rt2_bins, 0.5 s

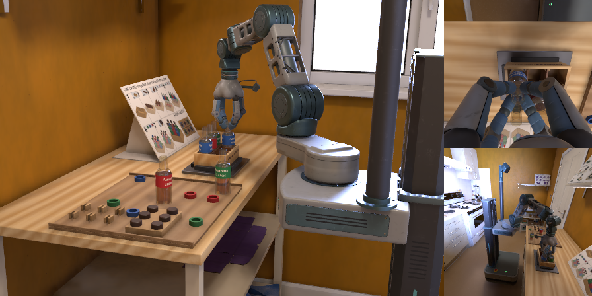R 465 -416 948, 0 0 -100, 69 72 0, 16, tips 0 -18 157, 18 0 158, 0 17 158, -18 0 157. Base. Camera -69 1365 1331, 29 -93 -25, -95 -30 1

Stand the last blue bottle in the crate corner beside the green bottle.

0 128 129 122 128 128 128 254 128 128 128 128 128 128 128 128 128 128 128 128 128 128 128
